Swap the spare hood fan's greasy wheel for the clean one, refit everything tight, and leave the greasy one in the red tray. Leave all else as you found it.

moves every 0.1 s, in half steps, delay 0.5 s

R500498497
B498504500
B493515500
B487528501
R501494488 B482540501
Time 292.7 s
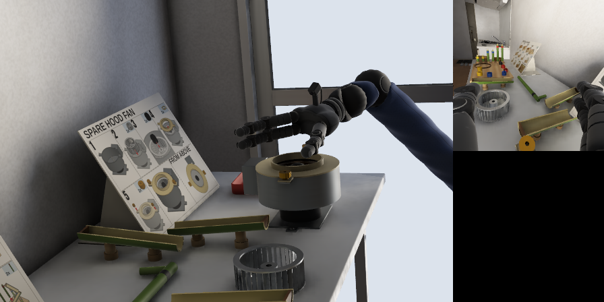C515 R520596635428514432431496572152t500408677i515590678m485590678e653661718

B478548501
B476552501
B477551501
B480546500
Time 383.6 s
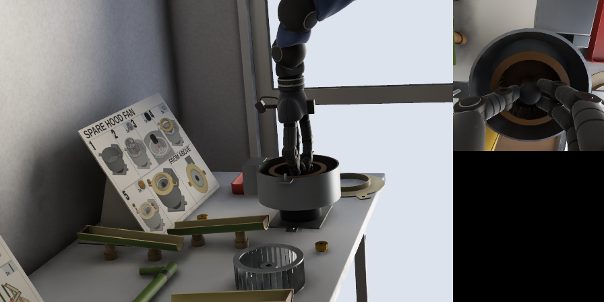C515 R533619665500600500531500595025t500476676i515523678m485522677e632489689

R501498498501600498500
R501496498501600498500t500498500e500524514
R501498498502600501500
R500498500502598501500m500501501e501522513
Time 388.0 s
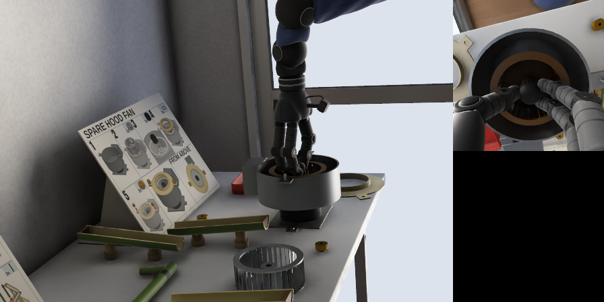C515 R533619667500600499458499409023t500477675i515524678m485522677e634509701

R500494497500404500500
R500496497500402500500t500515495i500485495m500488496e495484489
R500496497502400501500t500514494i500486495
R500496497502400501500
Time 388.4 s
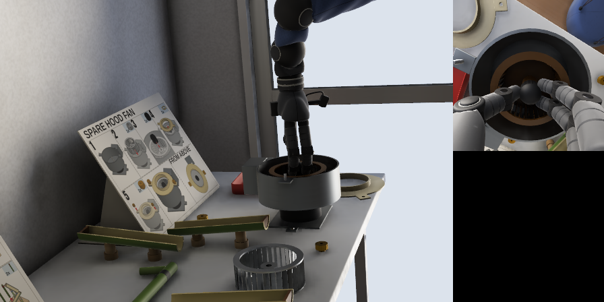C515 R533619667500600500527500404023t500477675i515524678m485522677e633506699

R501496498500400500500t500514495m500489496e495482489
R501496498500402500500
R501496498502402501500
R501494498502400501500e498482489
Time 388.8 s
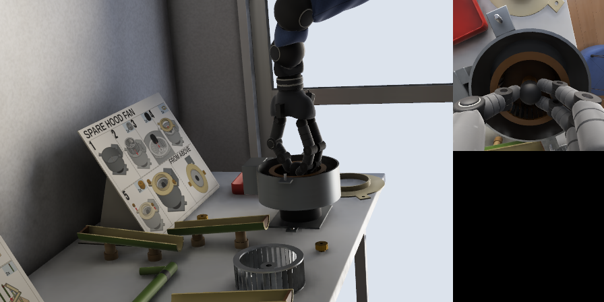C515 R532619666500600499584500446023t500477676i515523678m485522677e633502697

R501494498500400500500
R502496497500402500500t500515494e498480486
R502496497500402500500
R502494497500402500500
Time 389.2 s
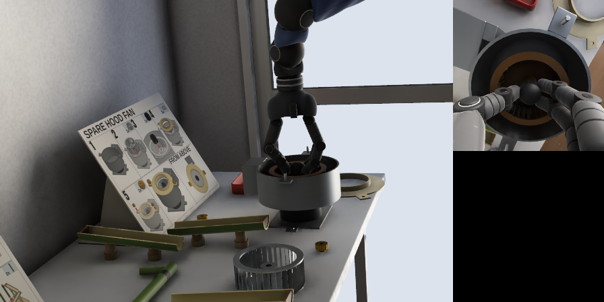C515 R532619666500600500599500517023t500476676i515523678m485521677e632498694

R501494498500430500500
R501496498500468500500t500513495i500488496m500491497e499506504
R501496498500490500500t500506498i500495499m500496499e501518513
Rt500499500i500501500m500501500e500526517
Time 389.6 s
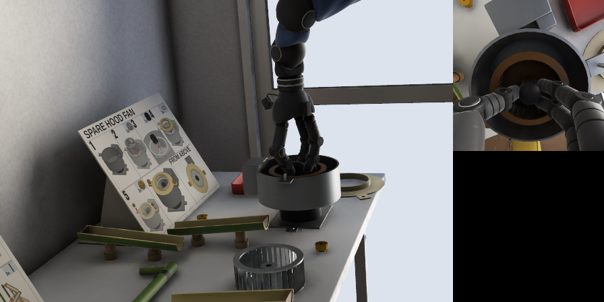C515 R533619665500600500561500579023t500476676i515523677m485521677e632493691

R500496497502530501500t500498500i500502500m500502500e501540523
R498496499502570501500t500497500i500503500m500503500
R498496499500592500500t500497500i500504500m500504500
R498496499500596500500t500495500i500506500m500507500
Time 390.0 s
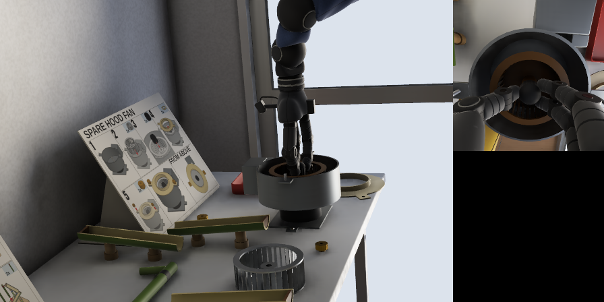C515 R533619665500600500532500595024t500476676i515523677m485521677e632493691

R498498499500594500500t500495500m500508500e497520510
R500498497500592500500e497510505
R501496498500590500500i500502500m500503500e497502500
R500498500503590500500
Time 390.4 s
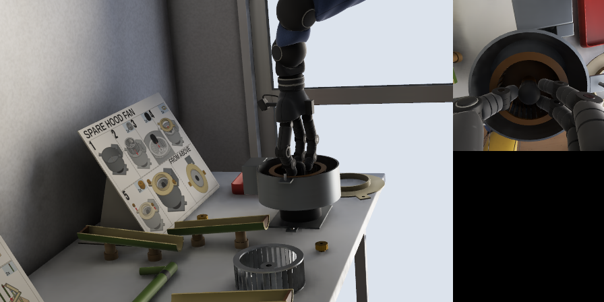C515 R532618666500600500568500573031t500472676i515526678m485525678e633500695

R500498500503592500500m500499500
R502498501500596500500e502522511
R503498500499596502500
R504496498500594500500
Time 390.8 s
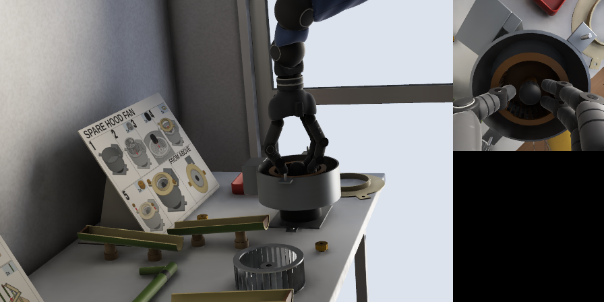C515 R532619666500600499599500512042t500467676i515531678m485532678e633501697

R504496498501596498500e499518509
R501496498500596500500
R501498498502596501500e501518508
R503498500502596501500
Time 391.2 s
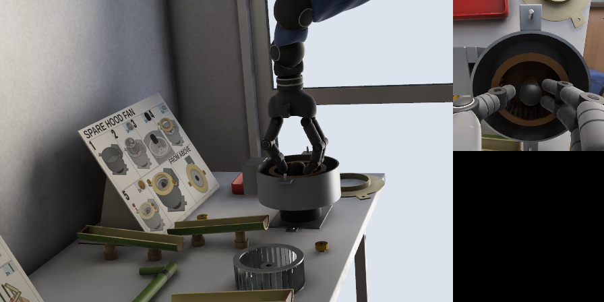C515 R532619667500600500584500445042t500467676i515531678m485531678e633505699

R502496497500596500500
R503498495500596500500e501516508
R503498495500596500500
R503496495500596500500
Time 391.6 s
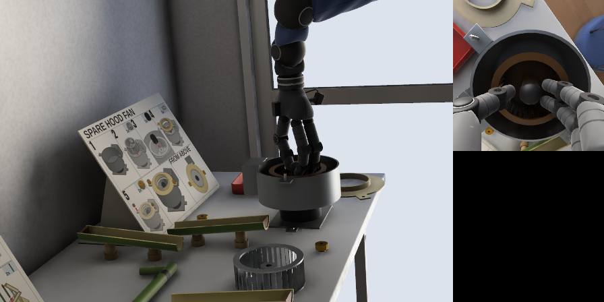C515 R533619667500600500527500404042t500467676i515531678m485531678e634509700

R502498497500596500500e498516506
R502498497500596500500
R502496494500594500500e499506502
R502498494500592500500e498500499
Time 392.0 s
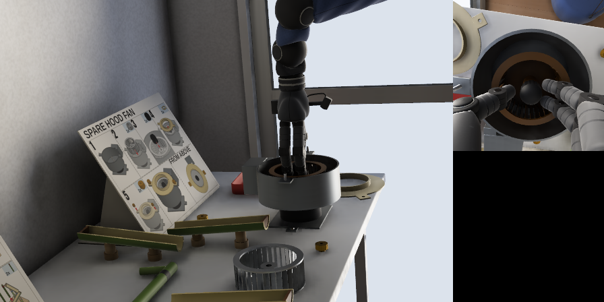C515 R533618667500600500457500410042t500467676i515531678m485531678e634512702

R501496496500590500500
R501498496500590500500t500507500i500493500m500493500e499512504
R501498496500588500500t500501500i500499500m500499500e498500499
R501496496502588501500e497486493
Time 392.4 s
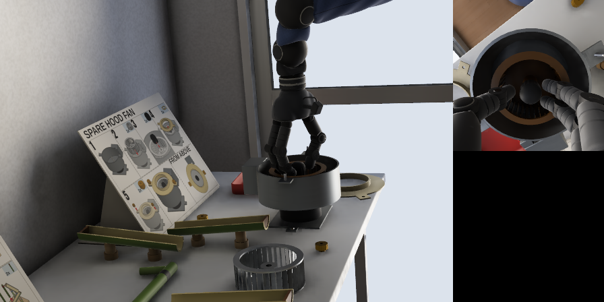C515 R534619666500600500408500460042t500467676i515531678m485531678e634514703

R501496496502562501500t500504500i500496500m500496500
R502496497500528500500t500504500i500496500m500496500
hold
Rt500504500i500495500m500496500
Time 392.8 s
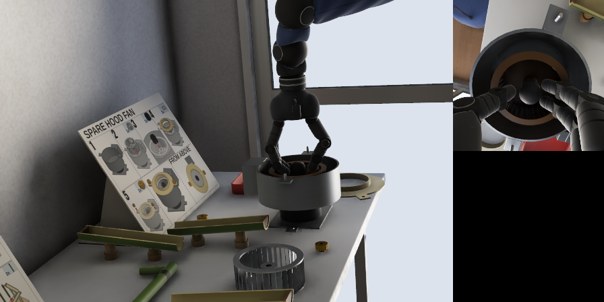C515 R534619666500600500403500526035t500471676i515528678m485528678e634514702

Rt500501500i500499500m500499500
Rt500508497i500493498m500494498e500494497
R501498498500472500500t500512495i500490496m500491497
R501496498500434500500t500514495i500488496m500489497
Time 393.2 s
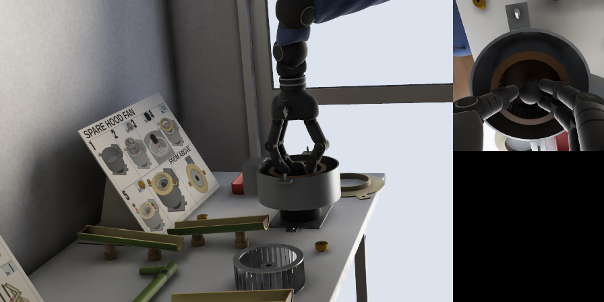C515 R534618666500600500415500552030t500473676i515526678m485525678e634512702

R501496498500412500500t500515495i500486496m500489497e498494496
R501496498500406500500t500517494i500485495m500488496
R501496498500404500500t500519492i500483494m500487495e499488494
R501496498500404500500t500520492i500482494m500486495
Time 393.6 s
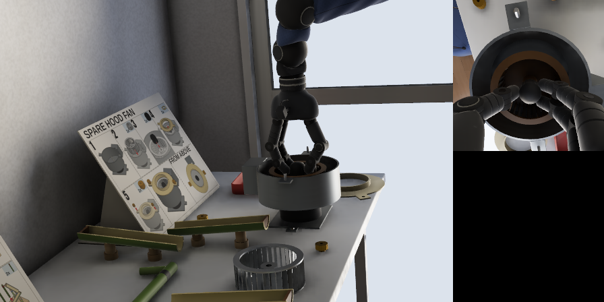C515 R534619666500600500411500545025t500476675i515525678m485523677e634511702

R501496498500404500500t500519492e497488493
R501496498501406498500
R501496498501404498500e494484491
R501496498500402500500
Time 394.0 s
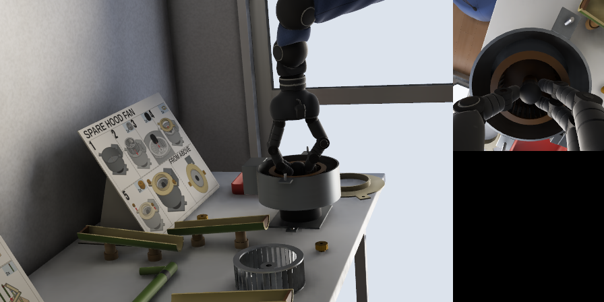C515 R533619666500600500402500479024t500477675i515525678m485522677e634509701

R501496498500402500500e497484490
R501496498501402498500
R501496498501402498500
R501496498500402500500e497484490
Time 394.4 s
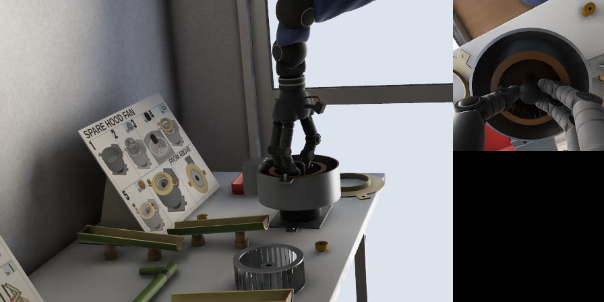C515 R533619667500600500440500420024t500477675i515525678m485522677e634505699

R501496498500400500500
R501496498500400500500
R501496498500402500500e496482488
R501496498502402501500
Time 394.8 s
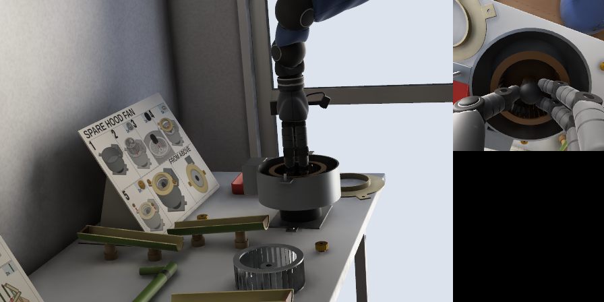C515 R532619667500600500509500400024t500477675i515525678m485522677e633502697

R501494498502402501500
R503494500500402500500e495480487
R501496498500402500500
R501496498502404501500
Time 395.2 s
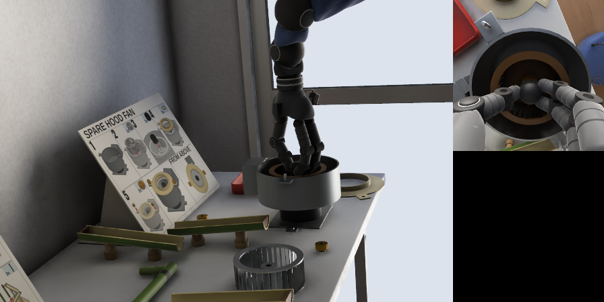C515 R532619666500600499574499433023t500477675i515525678m485522677e633497694

R503494500502402501500e496478485
R503494500500402500500
R501494498500402500500e497478483
R502494501500402500500
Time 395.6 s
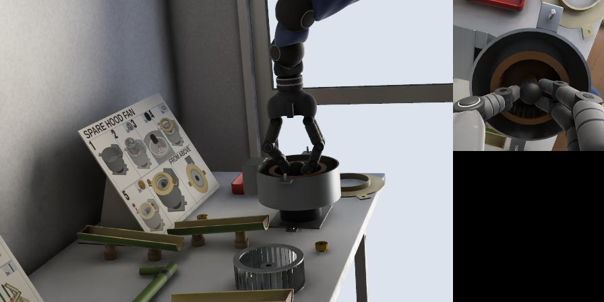C515 R532619665500600499600500501023t500477675i515524678m485522677e632493691

R503494500502400501500e497478483
R501496498500402500500
R503496500500402500500e496478482
R501496498500400500500
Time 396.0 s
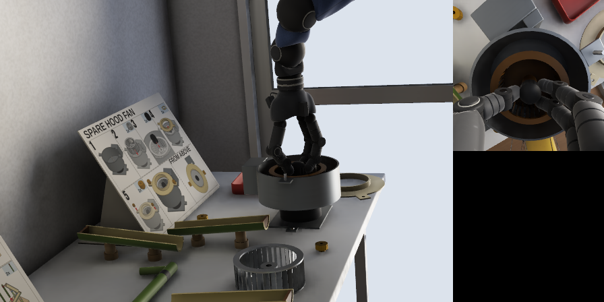C515 R533619665501600500574500567023t500477675i515524678m485521677e631487687

R501494498500424500500
R501492498500462500500e502504504
R500488500e507514515
R501484498t500517494i500484494m500488496e508516516
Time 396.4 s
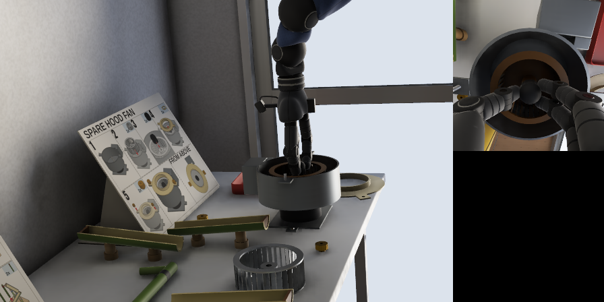C515 R533619665501600500510500600023t500477675i515524678m485521677e630482683

R500472497t500512496i500488496m500492498e510516517
R500460497e515518520
R500458497m500492497e513518519
R501468496t500514495i500486495m500491496e510516514
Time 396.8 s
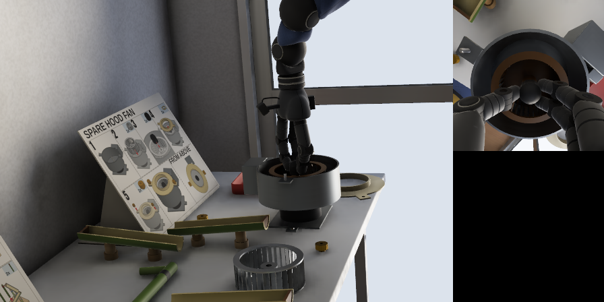C515 R533617665501600500474500597023t500477675i515524678m485521677e631481683

R501480496t500516494i500485495m500489496e503512510
Rt500513495i500487495m500492497
Ri500487496
hold
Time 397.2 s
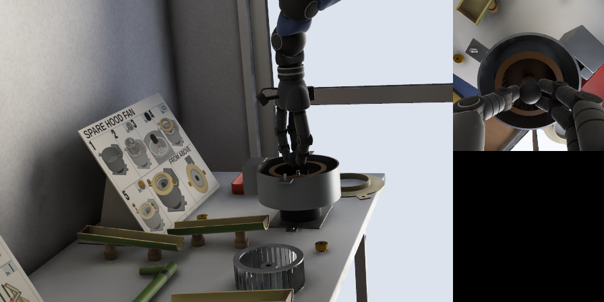C515 R533611665500600500475500597024t500476675i515524678m485522677e634484686

hold
R477482508500508500500e486524512
R451470521500520500500e469530510
R422470538500536500500t500514495i500486495m500491497
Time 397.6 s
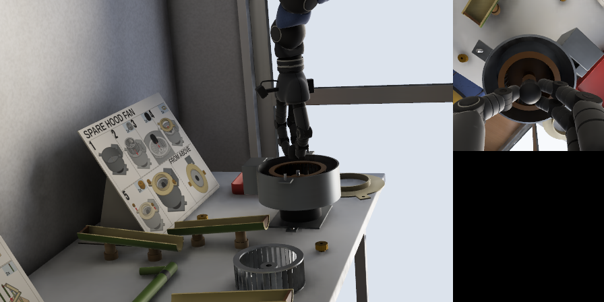C515 R533608665500600500475500597024t500476675i515524678m485522677e635485687

R402474545502548501500t500516494i500484494m500489496
R389486549503558500500t500518493i500483494m500487496
R390502552503566500500t500520492i500482493m500486495
R393524551502572501500t500521492i500480493m500485495
R399542549503574502500
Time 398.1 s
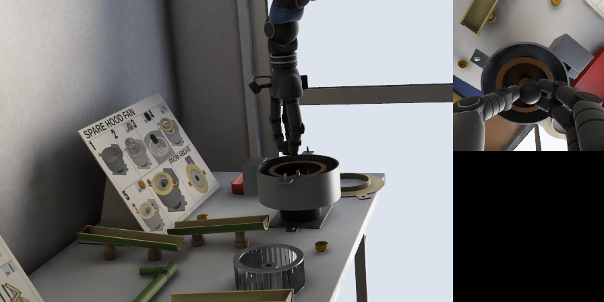C515 R526605669500600499485501599024t500476675i515524678m485522677e629488687

R411564542503572502500e407572483
R420582537503570502500
R439598528505564503500
R459608520505558503500
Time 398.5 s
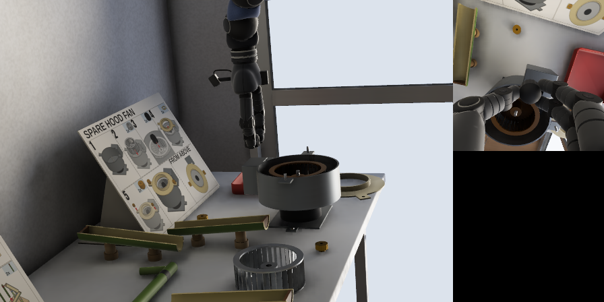C515 R503604680501600499530501596023t500477675i515524677m485521677e608496682

R477604511503546502500
R490590503503530502500
R497566498503516502500
R501544498500504503500t500515494i500485495m500489496
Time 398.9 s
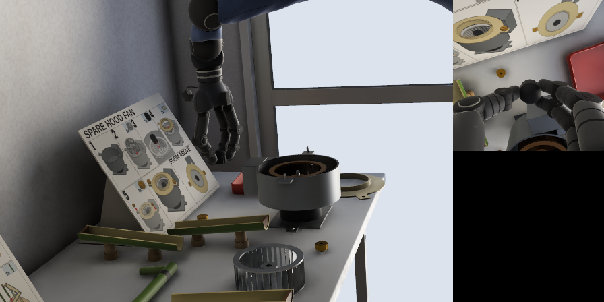C515 R484619689501600499573500568023t500477675i515524677m485521677e590512679

R502520497t500505499i500495499m500496499
R501504498502496501500t500499500i500501500m500501500
R501496498502496501500t500498500i500502500m500502500
R502496497500496500500t500497500i500503500m500503500
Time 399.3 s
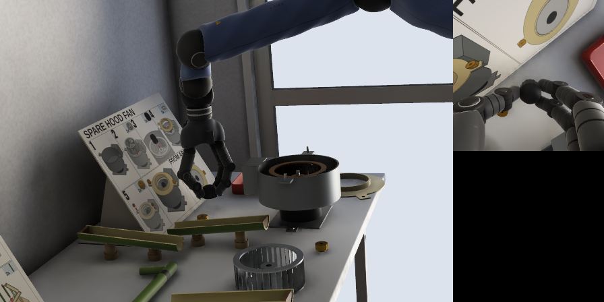C515 R479640692501600500590499544023t500477675i515524677m485521677e585526681

Rt500496500i500504500m500504500
Rt500494500i500505500m500507500
R500496497m500506501
Rt500496501m500505501
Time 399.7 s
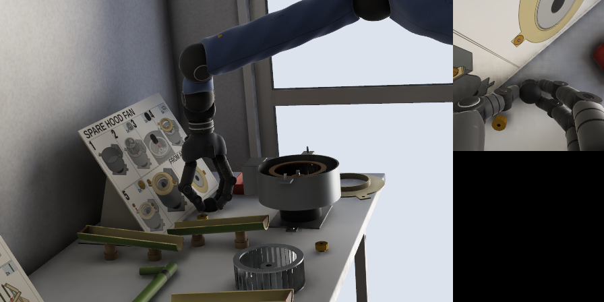C515 R479645692500600500590500545026t500475676i515526678m485522677e585527682

R501492498
R501474498
R502452497502500504500
R506434495512504518500
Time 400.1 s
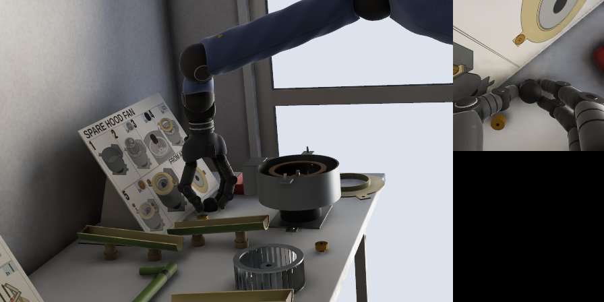C515 R479645692500600500589500546036t500470676i515530678m485528677e585527682

R512424494522508535500e597456554
R517412490525514547500e626456565
R523404485525518555500t500503500i500498500m500497500e633466562
R536398477519522555500i500499500m500498500e632478556
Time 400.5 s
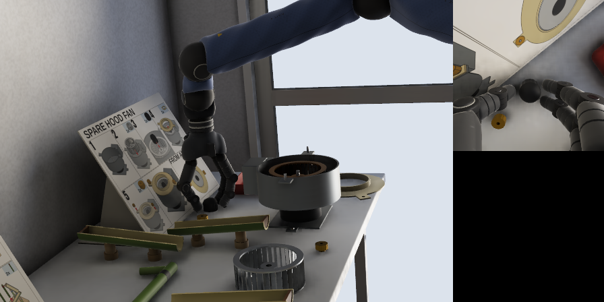C515 R479641692500600500589500546042t500467677i515531678m485531678e587524682

R551396470515524552500t500509497i500493498m500493498e626482547
R568404463506526543500t500501500i500499500m500499500e614484537
R583422456495528531500t500509498i500493499m500493499e595488525
R594446451484528513500t500498501i500501501m500501501e574488516
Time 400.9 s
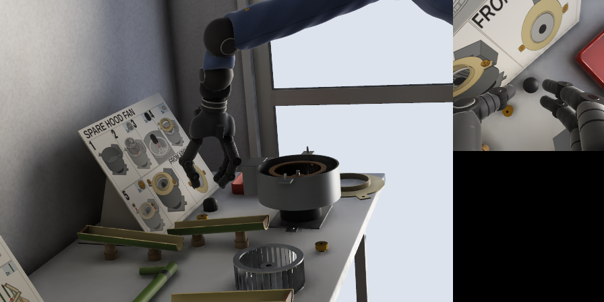C515 R481625691474595517590518540042t500467677i515532678m485531678e612514694

R601466447475528497500t500503500i500498500m500498500e557484509
R602492450468526480500t500496501i500501501m500502501e533484502
R601512451462526463500e511488498
R589532458460524452500e485482487
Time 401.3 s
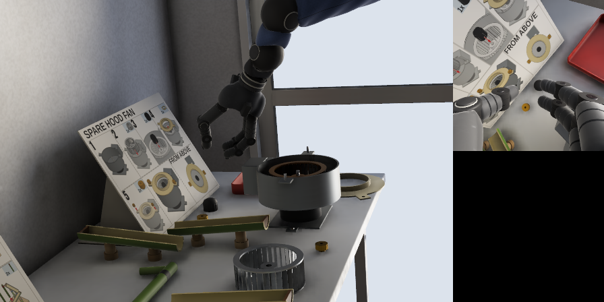C515 R493604685448579532585546526032t500473676i515528677m485527677e636509701

R574544462461522448500m500501500e463472476
R555548471467516450500e449484479
R542544478472512456500e442502486
R525530489482506470500
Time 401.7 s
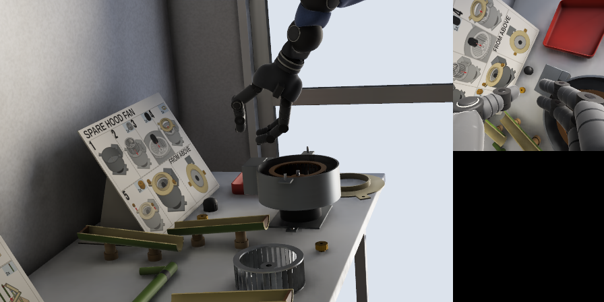C515 R514599675457586526589545500030t500474676i515527678m485526678e645506702

hold
hold
hold
hold
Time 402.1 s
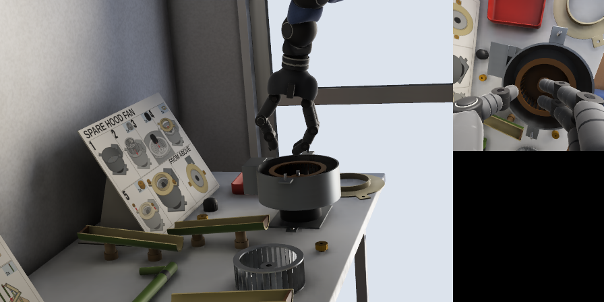C515 R530609667490599506597511480033t500472676i515527678m485527678e637502698

hold
R500500497
R500500497
R500500497
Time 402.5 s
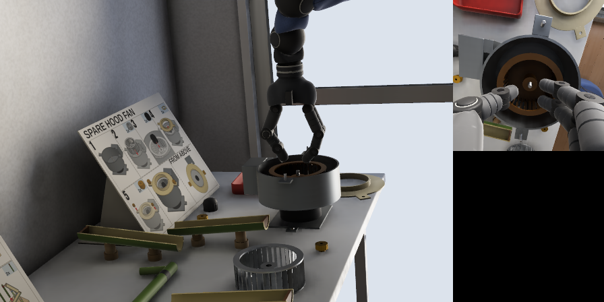C515 R532611666499600500597501478033t500472676i515527678m485527678e634503698

hold
hold
hold
R502512497500504500500t500501500i500499500m500499500
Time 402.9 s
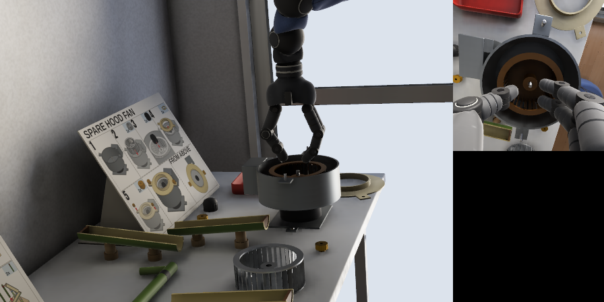C515 R532612666500600500597500478033t500472676i515527678m485527678e634503698

R502526497500508500500t500504499i500496499m500496499
R502536497500510500500t500501500i500498500m500498500
R502536497500508500500i500501500m500499500
R502530497i500502501m500501501
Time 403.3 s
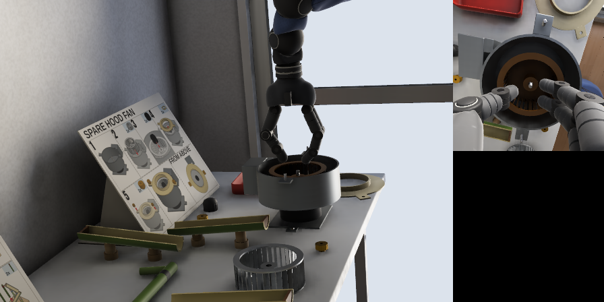C515 R532612666500600500597500478033t500472676i515527678m485527678e634503698

R502522497i500501500m500501500
R501514498
R501510498t500503501i500495500m500495500
R500508497500498500500t500504500
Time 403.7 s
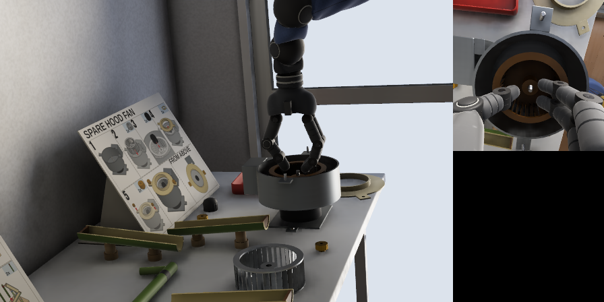C515 R532619666500600500596500472029t500474676i515525678m485525678e632507699

R501508496500496500500t500504500i500496500m500495500e497502500
R501506498500494500500t500504499i500497499m500497499
R501506498500494500500t500513495i500490496m500489496
R501506498500494500500t500522490i500483493m500483493
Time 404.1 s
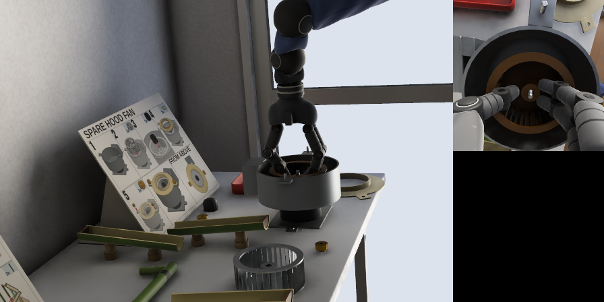C515 R532623666500600500596500471028t500474676i515524678m485524678e632509700

Rt500520491i500484494
R501502498502498501500t500520492i500484495m500483494
R502498497t500521492i500483495
R501490498t500521491i500483494m500482493
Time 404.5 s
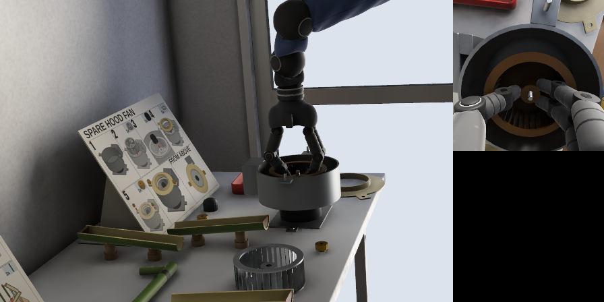C515 R532624666500600500597499475022t500477676i515522678m485521678e631509700

R501482498
R501466496
R501452496t500520492i500484494m500484494
R501448496t500519492
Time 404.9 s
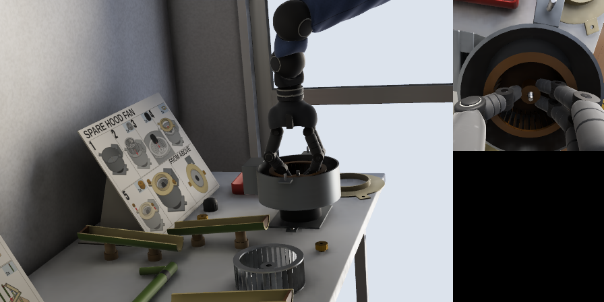C515 R532625666500600500597500477020t500478675i515521677m485521677e631509700

R500448497i500485494e509476491
R498450499e507462483
R500454497t500519493i500485495m500485495e507452476
R502470497e504468483
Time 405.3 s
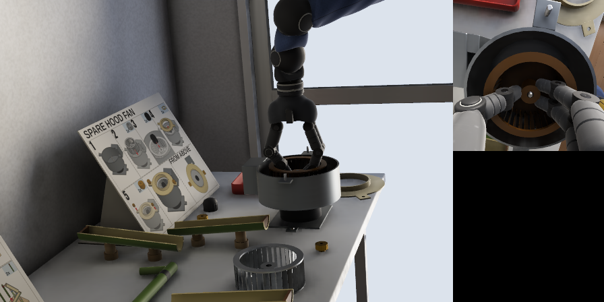C515 R532619666500600500597500477020t500478676i515521678m485521678e633506699

R501486498e501490496
hold
Rt500518493i500486495
R500494500t500516493m500486495
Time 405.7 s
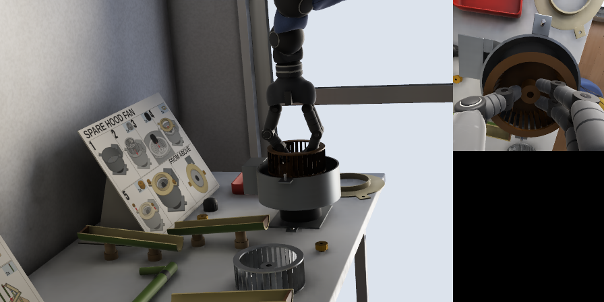C515 R532609666500600500597500477020t500478676i515521678m485521678e634498695

R498478516500502500500i500487495
R492464539500506500500t500516494
R485456570500512500500
R481456592500518500500e502496497
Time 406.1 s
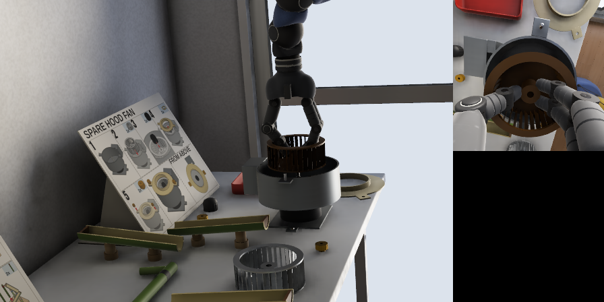C515 R532608666500600500597500477020t500478676i515521678m485521678e635497695

R479466605500522500500e497500498
R477480611502526501500e486508500
R477500611503528500500
R479516610503528500500
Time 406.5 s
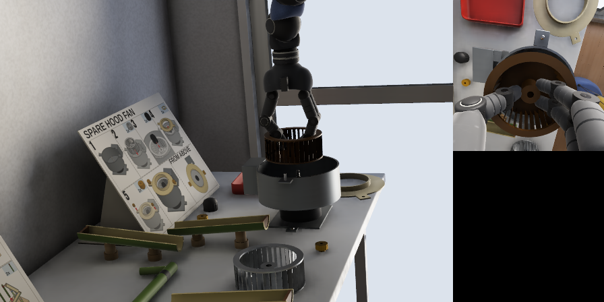C515 R530602675500600500596500472020t500478676i515521678m485521678e636496694

R479534605503528500500
R480550601504526501500
R482566591504524501500
R484572577503522502500e462552512
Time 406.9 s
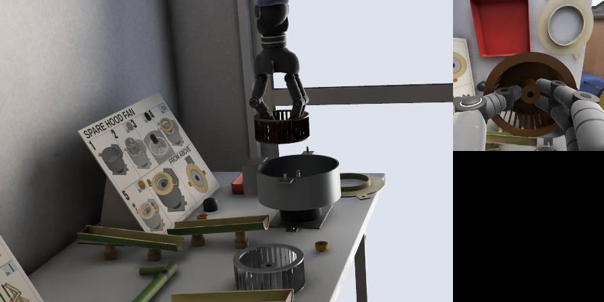C515 R525599699500600499590499455020t500478676i515521678m485521678e634496694

R488572562503518502500
R492560543503512502500
R497536522
hold
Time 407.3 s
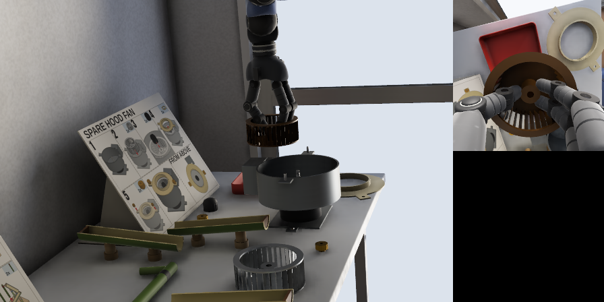C515 R521609721501600499579499439020t500478676i515521678m485521678e627505696

hold
hold
hold
hold
